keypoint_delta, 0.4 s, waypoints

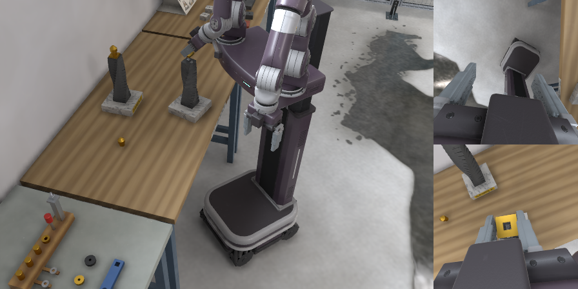R -99 919 1450, -57 74 34, 51 1 86, 36. L 154 902 935, -1 100 0, -76 0 65, 94. Base. Camera 1224, 1 71 71, 100 -2 0

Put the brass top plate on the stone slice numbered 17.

R501517499504499510495499494 L500500500 B500500500
